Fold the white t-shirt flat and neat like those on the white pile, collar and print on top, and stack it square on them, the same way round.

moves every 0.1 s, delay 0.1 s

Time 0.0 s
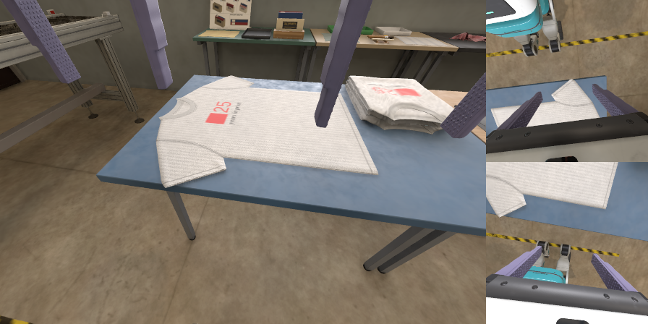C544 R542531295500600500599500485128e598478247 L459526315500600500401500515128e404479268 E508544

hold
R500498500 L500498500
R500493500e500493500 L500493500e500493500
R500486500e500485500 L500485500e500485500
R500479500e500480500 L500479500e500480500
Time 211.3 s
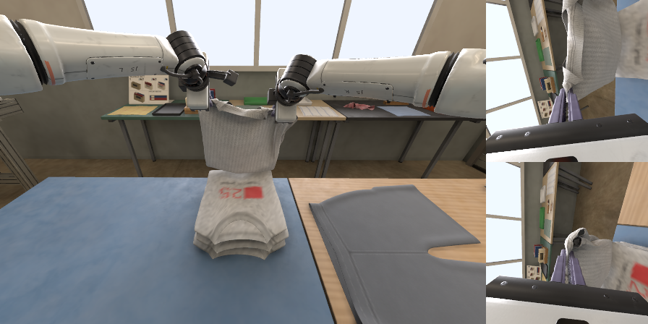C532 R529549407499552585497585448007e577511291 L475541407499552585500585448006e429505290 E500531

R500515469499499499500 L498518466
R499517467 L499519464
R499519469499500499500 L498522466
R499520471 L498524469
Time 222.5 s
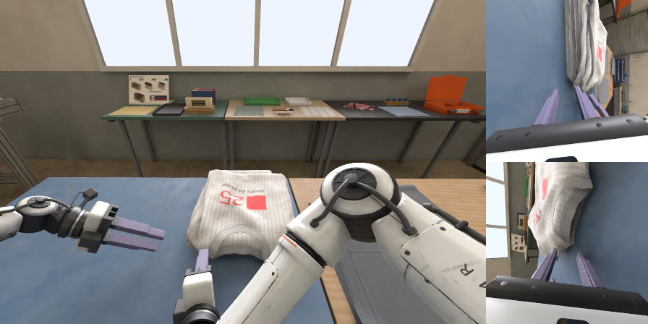C532 R478618319485551585509586450050e542545297 L445615333581556515555417510041e371545257 E500531

hold
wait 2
R498499502
R497499503
R496499504500501500500
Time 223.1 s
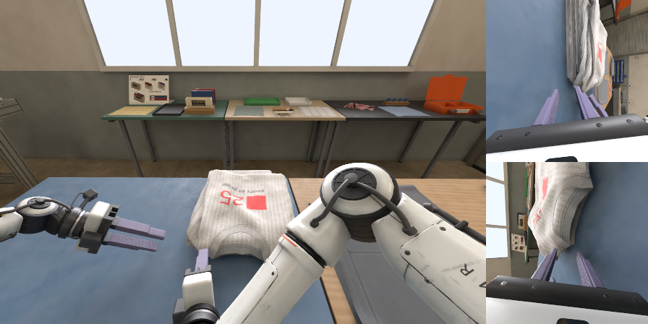C532 R477618320485551585509586450050e541545297 L445615333581556515555417510041e371545257 E500531

R495499505
R494498506501501500500
R494498506501501500500
R494497507500502500500
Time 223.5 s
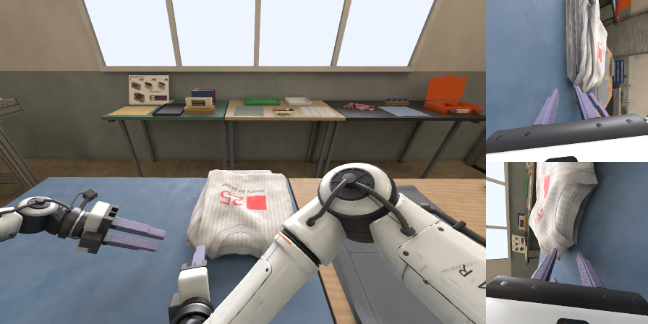C532 R475618322486550585509587451050e540545297 L445615333581556515555417510041e371545257 E500531

R495497508500502500497
R495496509501502500500
R496496510502502500500
R496496510502502500497
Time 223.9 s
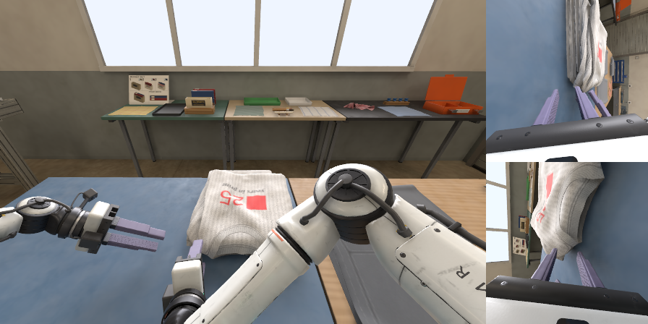C532 R473616325488549586507587451050e539545297 L445615333581556515555417510041e371545257 E500531

R497496510501503501496
R498495510501503501500
R498493509501502500500
R498492508500502500500
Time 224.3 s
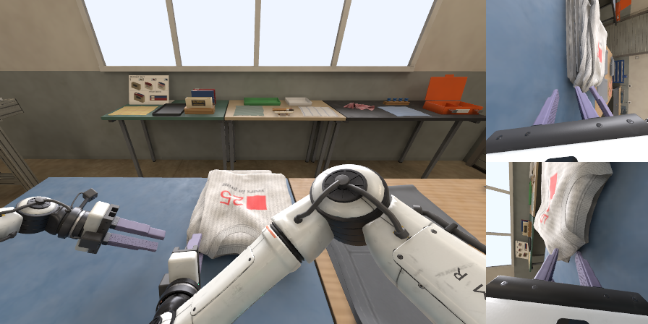C532 R472614330492548588505588453043e537545296 L445615333581556515555417510041e371545257 E500531

R498491508500502500497
R499491507
R499491506500501500500
R499491506
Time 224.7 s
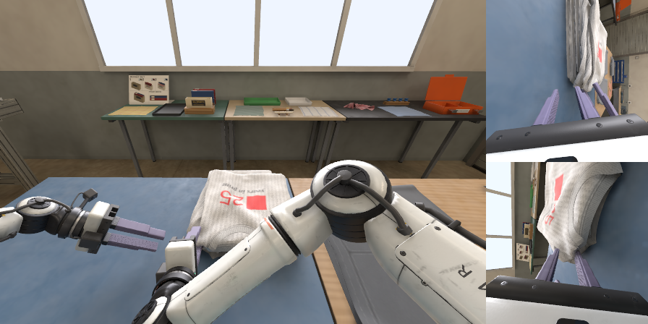C532 R471611333494547588504588453040e537543296 L445615333581556515555417510041e371545257 E500531

R499492506500501500500
R499494505
R499494505500500500497
R499495504
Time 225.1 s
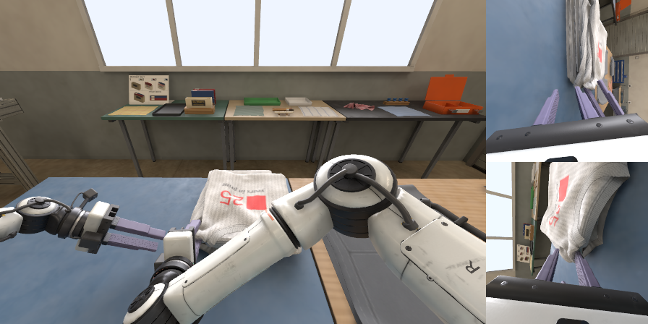C532 R470607335495548588503588453040e538541296 L445615333581556515555417510041e371545257 E500531

R500496503
hold
hold
hold
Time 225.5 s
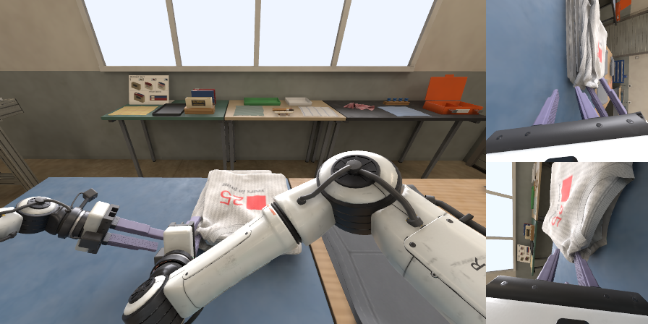C532 R470606337495548588503588453037e538540296 L445615333581556515555417510041e371545257 E500531

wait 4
R500501500
hold
hold
hold
R500500501500500500489
R501501501500500500479
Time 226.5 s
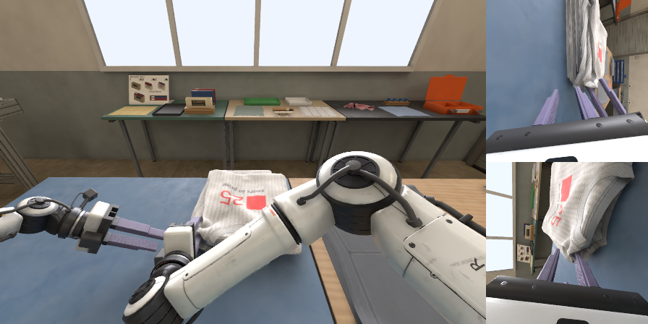C532 R470606337495547588503588453037e538540296 L445615333581556515555417510041e371545257 E500531

R501501501
R500501500500500500472
R500501500
R500502500500500500495
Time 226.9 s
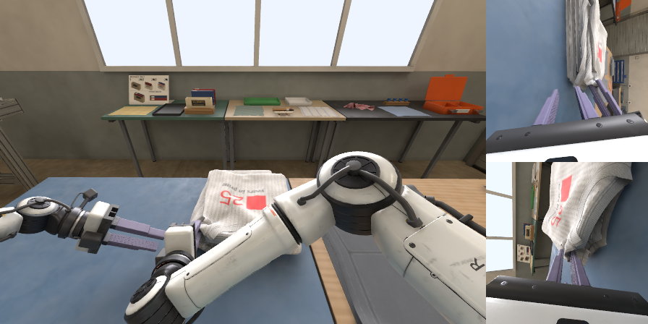C532 R470606337495547588503588453010e538541297 L445615333581556515555417510041e371545257 E500531

R500502499500500500495
hold
R500501498
R500502498
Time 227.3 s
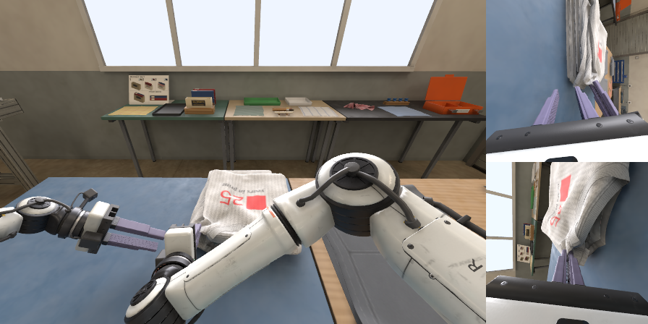C532 R470607337495547588503588453004e538541296 L445615333581556515555417510041e371545257 E500531

hold
hold
hold
R501498500
R501495501500499500500
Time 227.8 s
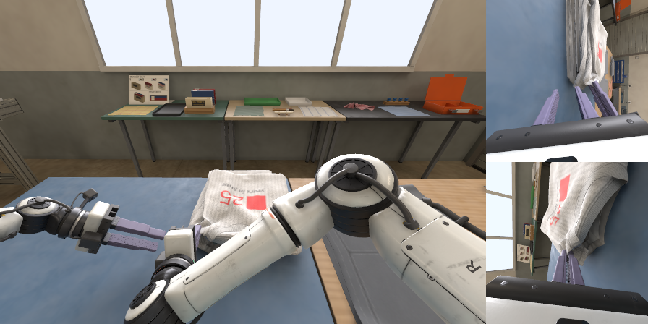C532 R470607336495547588503588453004e538541296 L445615333581556515555417510041e371545257 E500531

R501492501499498500500
R502490501499498500500
R503488502499497500500
R503485503499496500500
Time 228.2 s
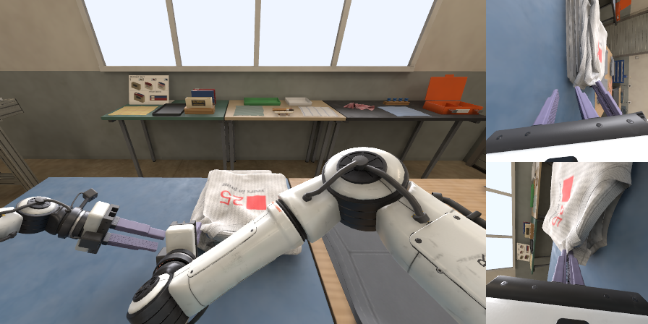C532 R471604337493548587504588452004e540539297 L445615333581556515555417510041e371545257 E500531

R503483504498496500500
R504483504498496500500
R506482505498495500500
R508481506498494499500
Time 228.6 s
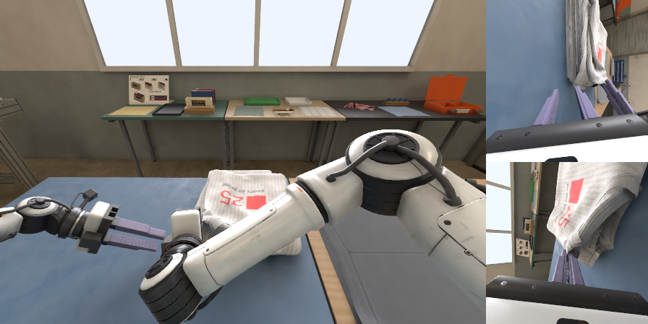C532 R473597338488550586507586450004e547533298 L445615333581556515555417510041e371545257 E500531

R509481507498494499500
R510480508498494500500
R512480509498494500500
R513481510498493499500
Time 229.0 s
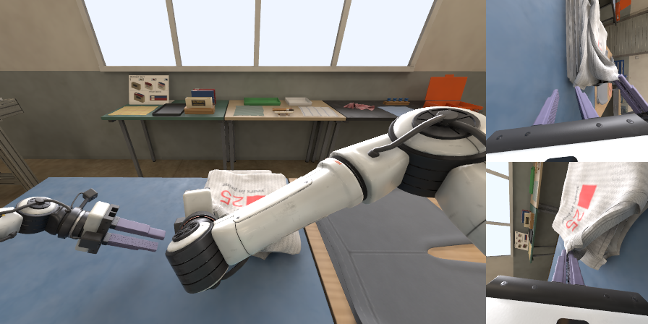C532 R476589341480553583513585449004e559526298 L445615333581556515555417510041e371545257 E500531

R512481510498493499500
R512481510497493499500
R512483510497492499500e529485491
R512484511498492499500
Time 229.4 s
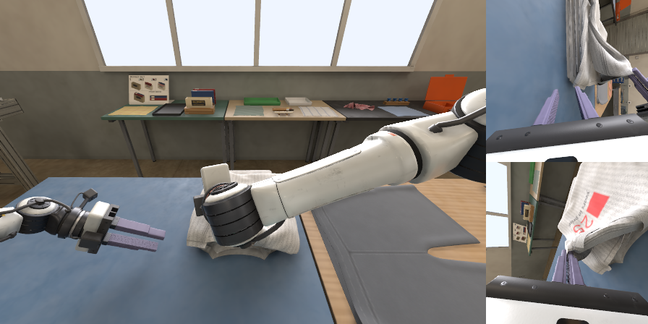C532 R482581345473556578519583447004e572520296 L445615333581556515555417510041e371545257 E500531

R512485511498493500500
R512485511498493500500
R511486510498493499500
R510488510499493499500
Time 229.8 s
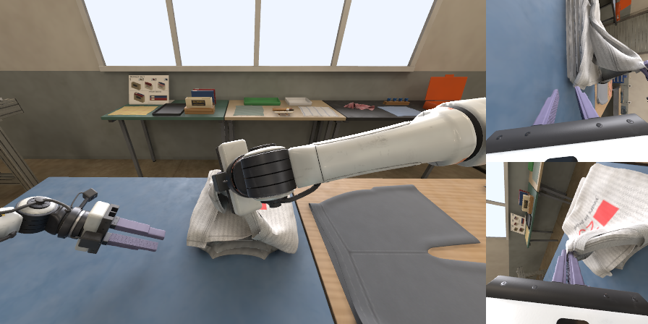C532 R487574350464559573526581447004e584516292 L445615333581556515555417510041e371545257 E500531

R509490509499494499500
R509492509498495499500
R508493507499495499500
R507494506499496500500
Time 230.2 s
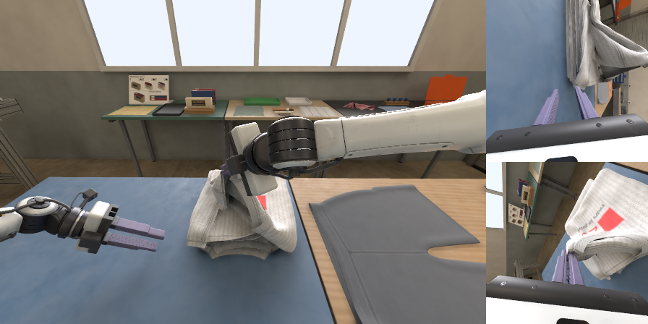C532 R491569354459561568532579448004e590514289 L445615333581556515555417510041e371545257 E500531

R505495504499497500500
R503496503
R501498502500499500500
hold
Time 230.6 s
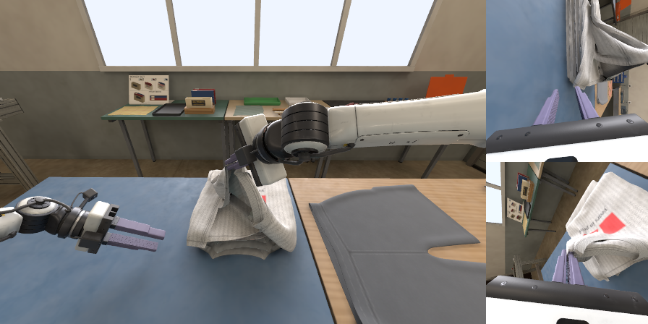C532 R494567356456562565535579449004e593513287 L445615333581556515555417510041e371545257 E500531

hold
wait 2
L502500498499499500500
L504500495499497500500
L505500493500495500500
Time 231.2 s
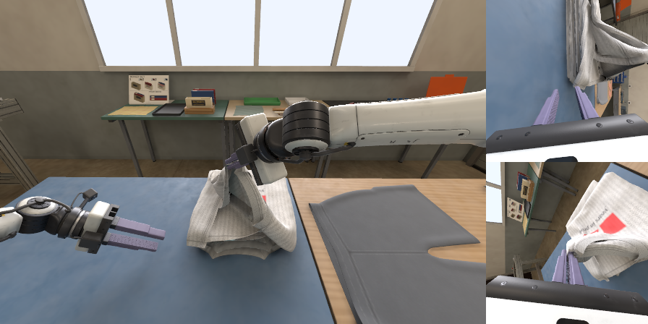C532 R494567356456562565535579449004e594514287 L445615332581556515555417511041e371545257 E500531

L506499492501494500500
L508499492500492500500
L509499491500492499503
L510500491500491499500
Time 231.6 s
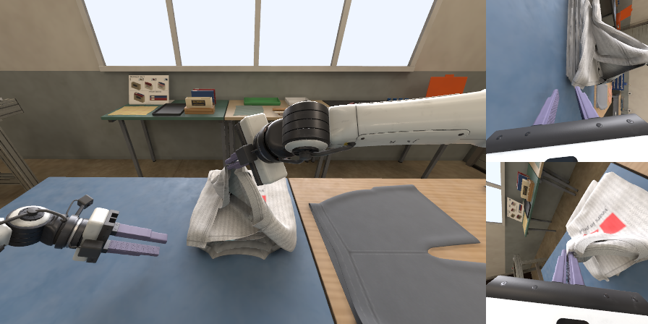C532 R494567356455562565535579449004e594514287 L448615329579556523554417516041e369545251 E500531

L510500491500490499504
L512500493500490499500
L513500495501489500500
L514500497501488500500
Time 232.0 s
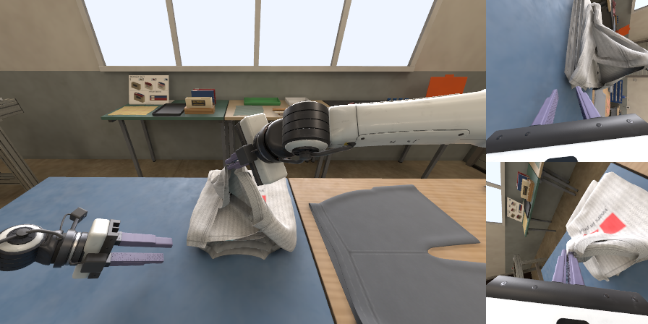C532 R494567356455562565535579449004e594514287 L453615325576555534550417523045e366544245 E500531

L515500499500489499503
L512500500500491499500
L509500500501493499500
L510497500501496498500
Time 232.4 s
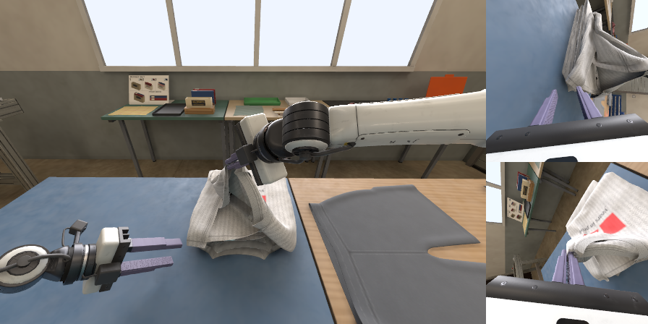C532 R494567356456562565535579449004e594514287 L459615325570555547545416531048e367542245 E500531

L511496500501496498500
L507500500500495499500e504488512
L508502501500492500500e504497511
L513504500500488500500e505504515
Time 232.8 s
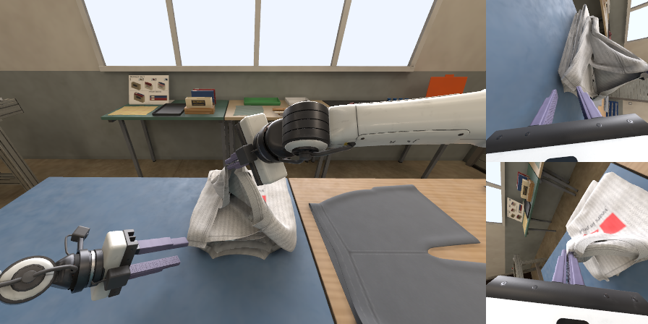C532 R494567356456562565535579449004e593514287 L462614325567552552541415532048e368537250 E500531

L515503499501487500500e507508518
L515500500502488499500e508512518
L514500502502488499500e508516519
Re500501500 L512500505502489499500e510517519
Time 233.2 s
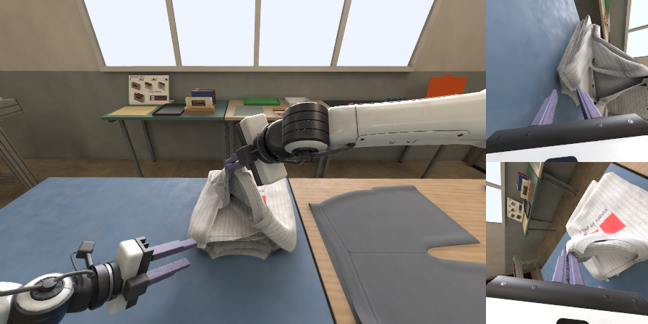C532 R494567356456562565535579449004e593514287 L469615325557551564534414538048e371540258 E500531

L511499509502490498500e511516519
L510499513502490498500e512517519
L508500514502492499500e513514518
L507500513501494500500e513508517
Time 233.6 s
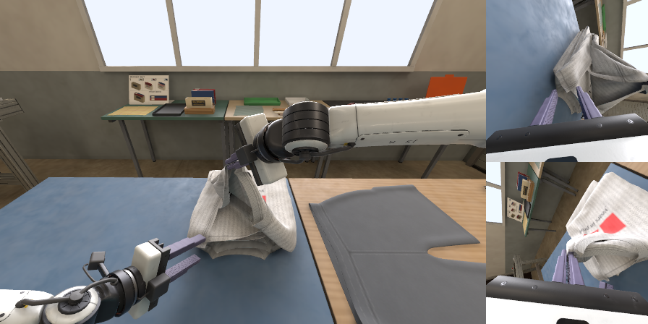C532 R494567356456562565535579449004e594514287 L474615328547548574526412541048e377548266 E500531

L507498512501496499500
L506498511501497499500
L504499510501498500500
L504498509501498500500
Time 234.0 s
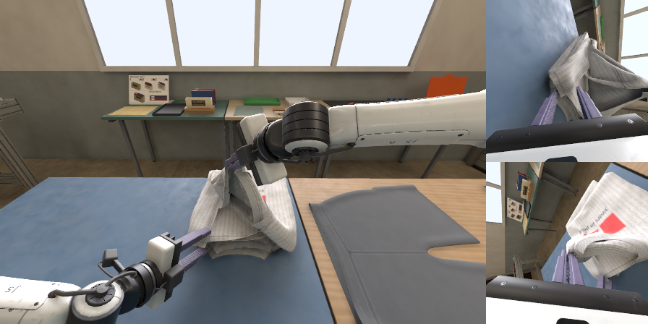C532 R494567356456562565535579449004e594514287 L477615334542547578522411541048e381550272 E500531

L502497505
L502495503
L501493503501500499500
L501493502
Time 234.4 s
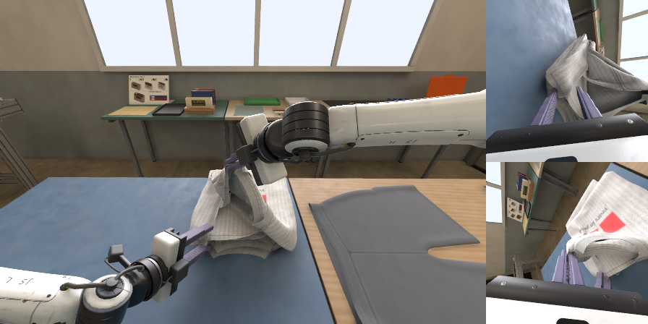C532 R494567356456562565535579449004e594514287 L478613336541546579521411541049e383550274 E500531

L501492502501500500500
L501491502502500500500
L502490503502500499500
L502490503502500499500
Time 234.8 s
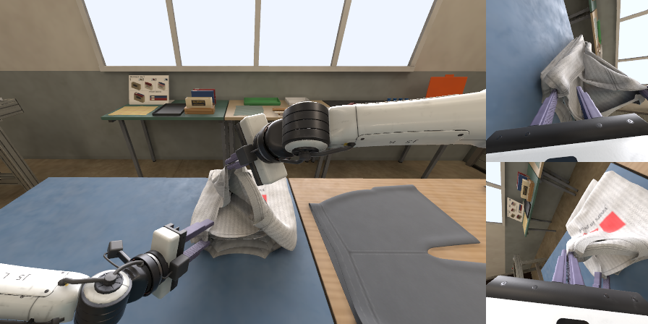C532 R494567356456562565535579449004e594514287 L478610337541544580521410539048e383549274 E500531

L502491503502500499500
L501491503502500499500
L501490504502500499500
L502491504502501499500e499495500
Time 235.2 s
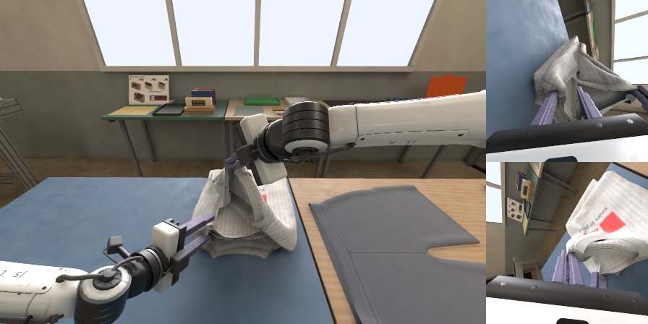C532 R494567356456562565535579449004e594514287 L479606338542541581519409537048e382548274 E500531

L502492503502500499500e501495502
R500500500 L502493503
L502494502501500499500
L501495502
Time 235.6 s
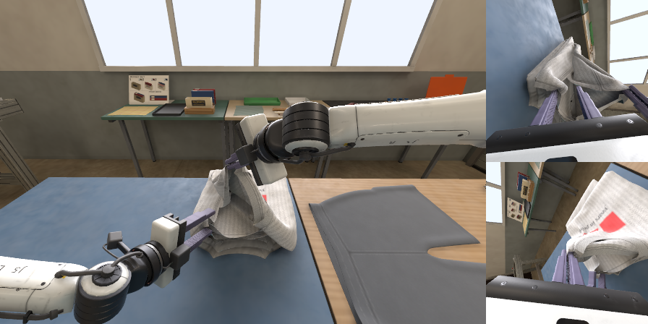C532 R494567356456562565535579449004e594514287 L480602340542539582518408534048e383546275 E500531

hold
hold
hold
hold
L498499501
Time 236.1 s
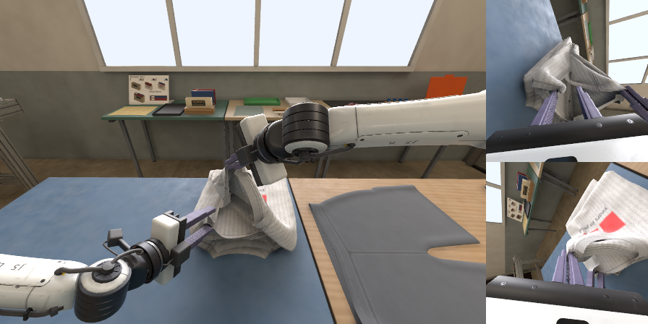C532 R494567356456562565535579449004e594514287 L480601340543538582518408534048e383546274 E500531

L497497502500500500494
L497497503
L497498503500500500487
L497499502
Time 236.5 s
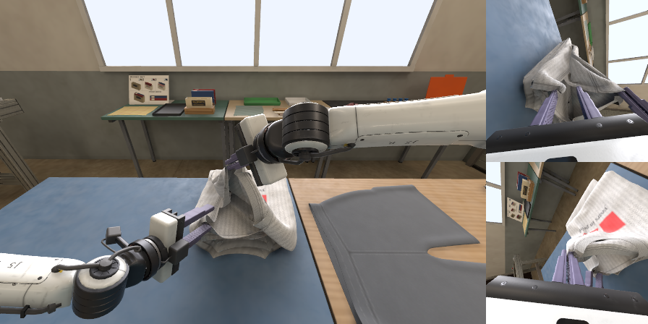C532 R494567356456562565535579449004e594514287 L479600341543538582518408534048e382545274 E500531

L498500502500500500486
L499502501
L500503500500500500489
L500505500
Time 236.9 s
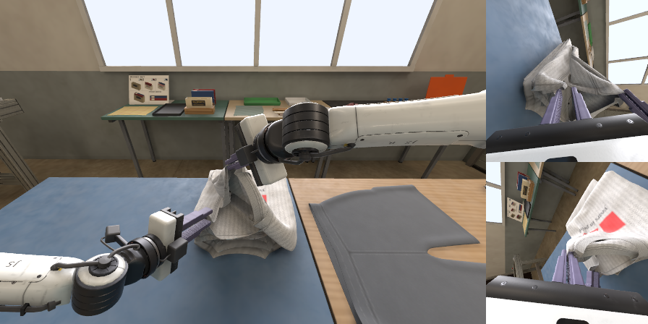C532 R494567356456562565535579449004e594514287 L478600342543538582518408534015e381545273 E500531

L500505500500500500494
L500505500
L500504499500500500495
L499504499
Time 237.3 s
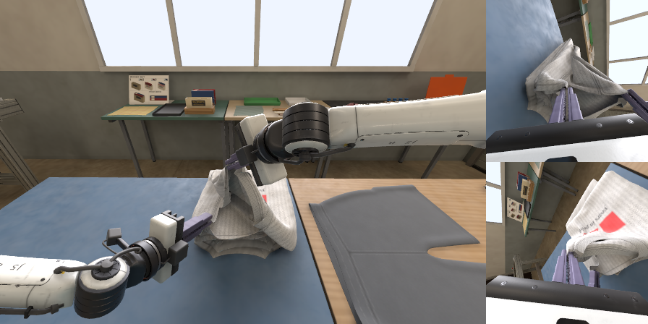C532 R494567356456562565535579449004e594514287 L478603342543538582518408534002e382547273 E500531

L499503499
hold
hold
hold
R501499500 L499498499
